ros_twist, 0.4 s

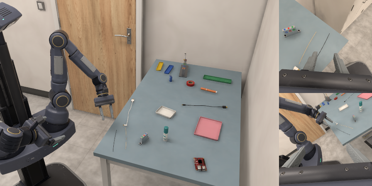R 410 -38 311, -31 83 -46, 91 11 -41, 110. L 333 329 119, 60 -30 -74, -46 -89 -1, 43. Base. Camera 1243 -407 1032, -56 62 -54, 74 68 1

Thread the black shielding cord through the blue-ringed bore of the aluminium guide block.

right_twist: {linear: {x: 0.001, y: 0.001, z: 0.000}, angular: {x: 0.00, y: 0.00, z: 0.00}}
right_gripper: {position: 0.110}
left_twist: {linear: {x: 0.170, y: -0.085, z: -0.096}, angular: {x: 0.03, y: 0.07, z: -0.66}}
left_gripper: {position: 0.040}
cmd_vel: {linear: {x: 0.000, y: 0.000}, angular: {z: 0.000}}
